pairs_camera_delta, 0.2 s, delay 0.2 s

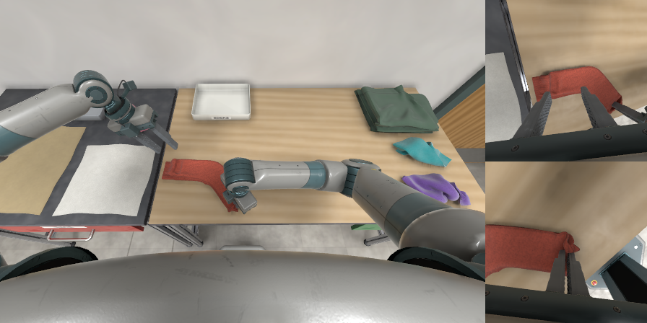R -17 151 713, -3 46 89, 56 74 -36, 5. L -263 -50 678, 34 47 81, 94 -17 -29, 59. Base. Head 0 60. Camera 1509, 0 -50 -87

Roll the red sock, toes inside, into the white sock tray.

R: position x=-3 y=-3 z=+4 rotation rx=-0.1 ry=+0.1 rz=-0.1 grip=-1 | L: position x=+0 y=+0 z=+0 | base forward=+0 left=+0 turn_left=+0.0
